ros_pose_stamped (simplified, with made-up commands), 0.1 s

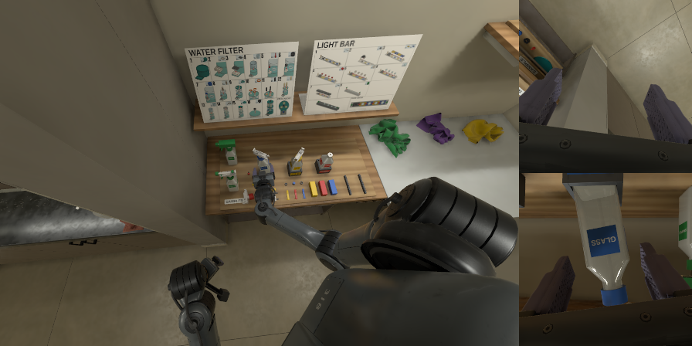R 463 -393 1013, 55 -66 -51, 68 71 -18, 76. L 310 91 1148, 0 0 -100, 0 100 0, 94. Base. Head -50 65. Camera 199 -47 1885, 28 -33 -90, -77 -64 0
right_pose: {position: {x: 0.4628, y: -0.3929, z: 1.0133}, orientation: {x: 0.284, y: 0.821, z: -0.257, w: 0.423}}
right_gripper: {position: 0.0759}
left_pose: {position: {x: 0.3097, y: 0.0906, z: 1.1476}, orientation: {x: 0.000, y: 1.000, z: 0.000, w: 0.000}}
left_gripper: {position: 0.0940}
base: {forward: 0.0000, left: 0.0000, turn_left: 0.000}
head: {pan: -0.872, tilt: 1.126}

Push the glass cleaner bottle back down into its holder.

right_pose: {position: {x: 0.4737, y: -0.4060, z: 1.0033}, orientation: {x: 0.284, y: 0.821, z: -0.257, w: 0.423}}
base: {forward: 0.0000, left: -0.0001, turn_left: 0.000}
